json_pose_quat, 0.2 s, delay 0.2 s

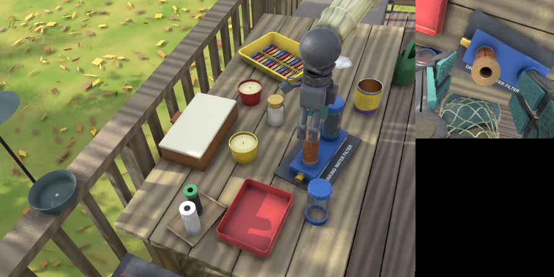R 637 -350 199, 0 0 -100, -58 -81 0, 79. Base. Camera 908 304 889, 0 -70 -71, -98 14 -14
{"arm": {"position": [0.637, -0.350, 0.199], "rotation": [0.003, 0.952, -0.305, 0.000], "gripper": 0.079}, "base": [0.000, 0.000, 0.000]}

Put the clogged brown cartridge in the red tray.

{"arm": {"position": [0.635, -0.351, 0.159], "gripper": 0.064}, "base": [0.000, 0.000, 0.001]}
